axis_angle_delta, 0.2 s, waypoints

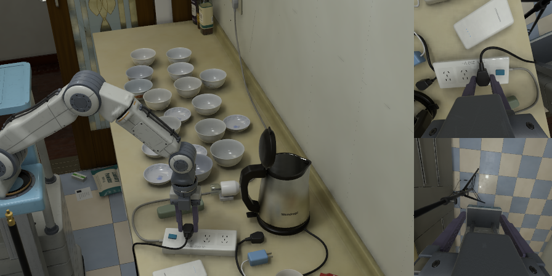R 607 52 178, 0 0 -100, 0 -100 0, 80. L 451 646 68, 0 0 -100, -32 -95 0, 31. Camera 1640 454 1199, -80 17 -57, 24 97 -4

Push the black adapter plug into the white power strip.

left position: 0.0 0.0 0.0; rotation: -0.05 0.17 0.98 0.1; gripper: 0.0
